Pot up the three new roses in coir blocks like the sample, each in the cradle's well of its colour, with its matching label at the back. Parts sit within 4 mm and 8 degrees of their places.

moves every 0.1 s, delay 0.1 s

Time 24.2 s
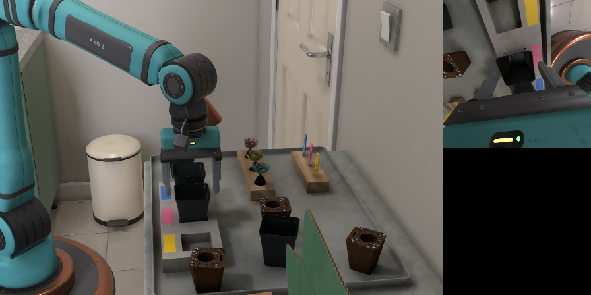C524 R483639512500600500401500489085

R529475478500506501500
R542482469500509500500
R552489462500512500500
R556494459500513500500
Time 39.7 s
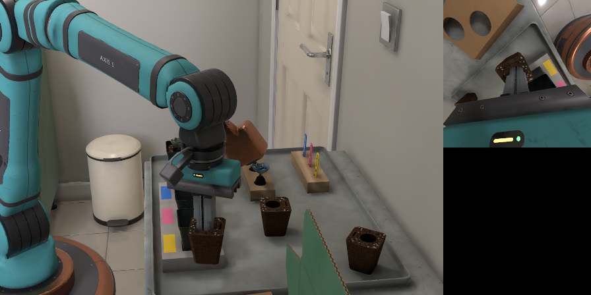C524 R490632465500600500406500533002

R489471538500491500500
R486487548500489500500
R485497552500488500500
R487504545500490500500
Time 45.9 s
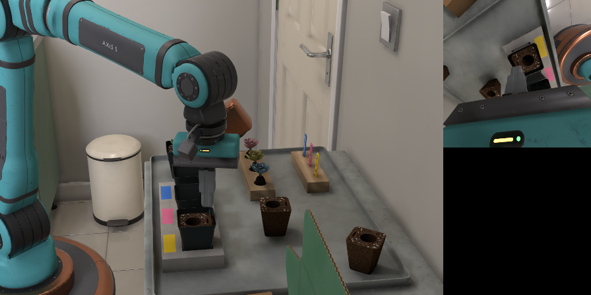C524 R493633486500600500401500510000

R568494491500490499500
R569496491500489499500
R569498492500489499500
R569499492499490500500
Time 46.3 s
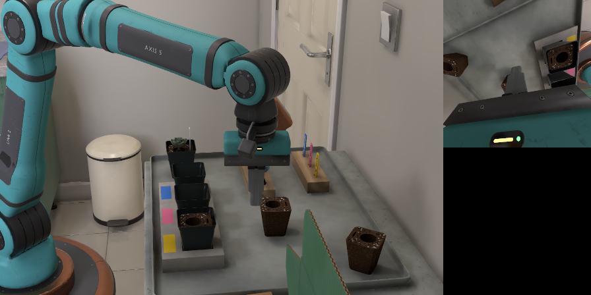C524 R515631483500600501400500499000

R569501492499490500500
R570503492500490500500
R569506491500490499500
R568510491500490499500
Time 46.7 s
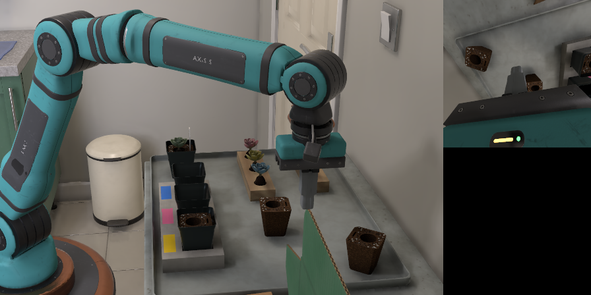C524 R538632480499600500401499488000

R563517492500490499500
R555524493500491499500
R540527496
R524525498500496499500
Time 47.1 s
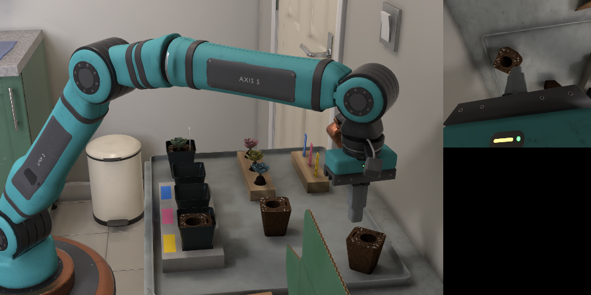C524 R558638477500600501403500478000

R510516499
R503508500
hold
hold
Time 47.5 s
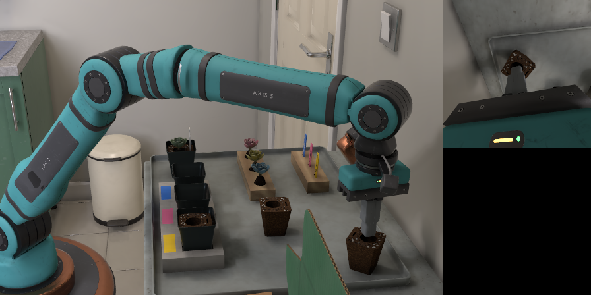C524 R562643477500600501403501475000

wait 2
R499499501
R499501501499501501500
R499504501
R499505501
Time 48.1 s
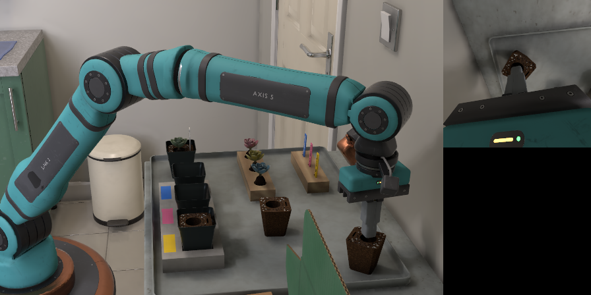C524 R562644477500600501403501475000

R499506501
R499506501
R499506501
R499506501
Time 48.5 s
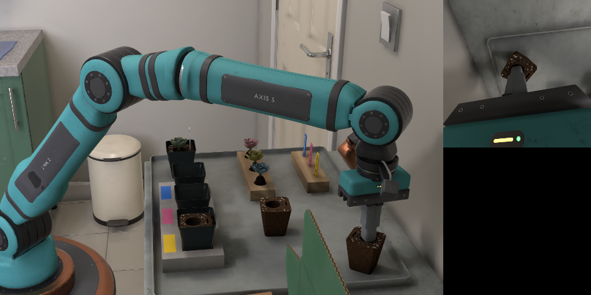C524 R562646477500600500403500476000

R499505501
R499503501
R499501501500500500510
R499499501500500500508
